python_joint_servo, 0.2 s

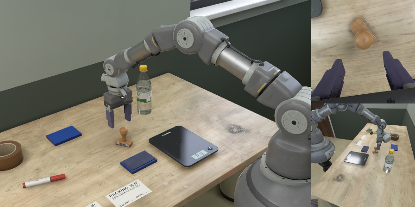R joints -13 61 4 65 -4 55 17, 640 164 88, 0 0 -100, 0 100 0, 66. Torso joints 223. Camera -382 841 828, 67 -56 -48, -64 -77 -1
arm.servo_j([-0.230, 1.058, 0.065, 1.130, -0.070, 0.955, 0.302])
arm.gripper.move(0.066)
torso.move(0.223)

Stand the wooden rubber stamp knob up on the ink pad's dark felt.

arm.servo_j([-0.245, 1.055, 0.061, 1.249, -0.071, 0.839, 0.324])
